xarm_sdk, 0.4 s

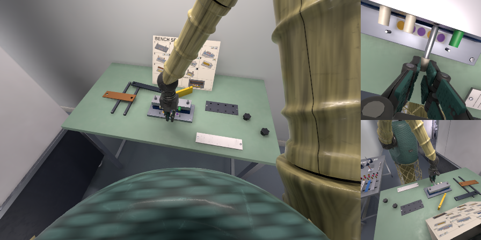R 603 22 75, 0 1 -100, -24 -97 0, 13. Base. Head -3 54. Camera 123 -4 695, 59 -3 -81, -5 -100 0
arm.set_servo_cartesian([603.0, 22.2, 74.9, -179.7, 0.2, -14.1])
arm.set_gripper_position(98)
base.move(0.0, 0.0, 0.0)
head.move(-3.1, 53.9)

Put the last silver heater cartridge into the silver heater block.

arm.set_servo_cartesian([627.3, 16.7, 74.5, -179.8, 0.2, -14.4])
arm.set_gripper_position(66)
base.move(0.0, 0.1, 0.0)
